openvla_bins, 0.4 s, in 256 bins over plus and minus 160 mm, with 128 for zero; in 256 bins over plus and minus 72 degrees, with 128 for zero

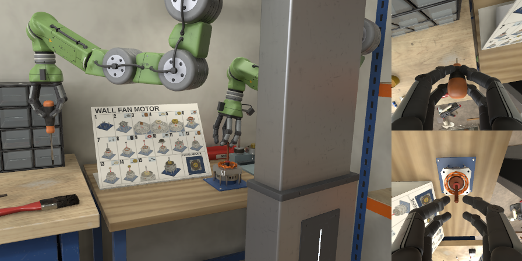R 100 39 1228, -21 97 9, 41 17 -90, 22, tips 18 -19 146, 18 19 146, -18 19 146, -18 -20 147. L -454 -54 1079, -1 98 19, 98 -3 18, 7, tips 19 12 145, 18 -11 146, -18 -10 146, -18 12 146. Base. Camera 423, 1 -98 -19

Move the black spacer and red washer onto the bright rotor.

128 169 136 128 128 128 46 128 128 128 128 128 128 128 128 128 128 128 128 128 128 128 128 128 128 0 128 128 128 128 128 128 128 128 128 128 128 128 128 128 128
